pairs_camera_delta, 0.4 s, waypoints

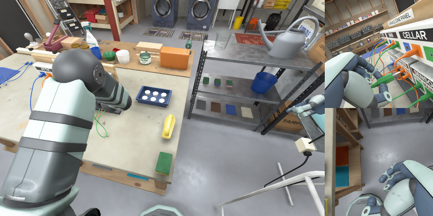R 397 13 427, -81 43 40, 47 8 88, 20, tips 14 17 90, 14 62 91, 5 37 63, -8 34 55. L -334 -53 686, -26 7 96, 90 38 22, 3, tips 14 -27 91, 15 -47 92, 6 -38 53, -9 -36 48. Base. Head 10 49. Camera 678, 0 -66 -75

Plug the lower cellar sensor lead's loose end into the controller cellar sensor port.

R: position x=+0 y=+0 z=+0 grip=+1 thumb thumb_x=+0 thumb_y=+0 thumb_z=+0 index index_x=+0 index_y=+0 index_z=+0 middle middle_x=+0 middle_y=+0 middle_z=+0 ring ring_x=+0 ring_y=+0 ring_z=+0 | L: position x=+4 y=-30 z=+22 rotation rx=+0.4 ry=-1.7 rz=-1.1 grip=-3 thumb thumb_x=+1 thumb_y=-6 thumb_z=-2 index index_x=+1 index_y=+5 index_z=-3 middle middle_x=+0 middle_y=+0 middle_z=+0 ring ring_x=+0 ring_y=+0 ring_z=-1 | base forward=+0 left=+0 turn_left=+0.0
